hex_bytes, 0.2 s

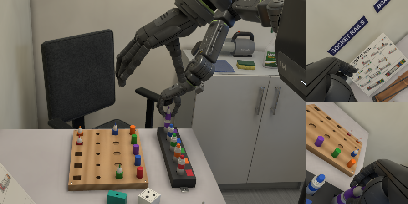R 100 617 1190, 0 100 -1, -100 0 4, 17, tips 12 24 104, 20 53 105, 5 54 105, -8 35 48, -18 34 43. L 16 233 578, 0 100 0, 99 0 13, 81, tips 13 10 103, 18 -89 104, 3 -90 105, -11 -90 102, -24 -88 86. Base. Camera 720, 3 43 90, 100 -7 0

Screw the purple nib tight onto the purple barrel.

8008008008037F3492BDC8027E380380181C802801819803800800800800800800800800800800800800000800800800800800800800800800800800800800800800800800800
